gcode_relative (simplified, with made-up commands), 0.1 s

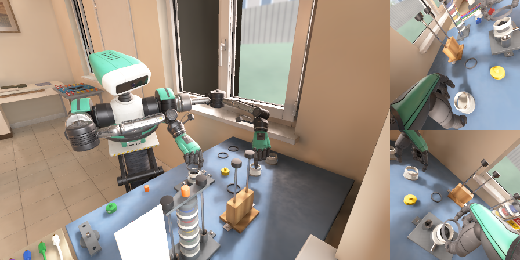R 488 204 112, 1 0 -100, 91 40 1, 35, tips 15 12 124, 15 80 125, 6 45 63, -10 42 56, -22 42 51. L 527 497 68, 0 -1 -100, -82 57 0, 49, tips 14 -3 124, 15 -90 125, 7 -44 74, -10 -40 66, -21 -39 59. Base. Camera 1146 -37 583, -85 33 -41, 38 92 -5

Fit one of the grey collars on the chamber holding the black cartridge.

T1 G91 G1 X-0.5 Y0.3 Z-4.7 A0.0 B0.0 C0.0 S20.2
T2 G91 G1 X0.3 Y-0.4 Z-3.2
